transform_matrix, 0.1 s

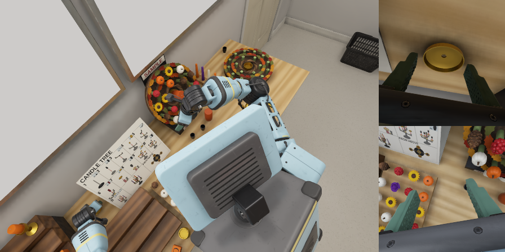R 526 -159 346, 36 22 -91, 50 -87 -1, 70. L 712 422 24, 41 1 -91, 0 100 1, 70. Base. Camera 160 100 1113, 36 -30 -88, -78 -62 -11
right matrix: 0.787 0.500 0.361 0.526 0.451 -0.866 0.216 -0.159 0.421 -0.007 -0.907 0.346; gripper: 0.070
left matrix: -0.910 -0.001 0.414 0.712 0.001 1.000 0.006 0.422 -0.414 0.006 -0.910 0.024; gripper: 0.070
base: 0.000 0.000 0.000

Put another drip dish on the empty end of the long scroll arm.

right matrix: 0.787 0.500 0.362 0.525 0.451 -0.866 0.216 -0.159 0.421 -0.007 -0.907 0.346
left matrix: -0.910 -0.002 0.415 0.712 0.001 1.000 0.006 0.422 -0.415 0.006 -0.910 0.017
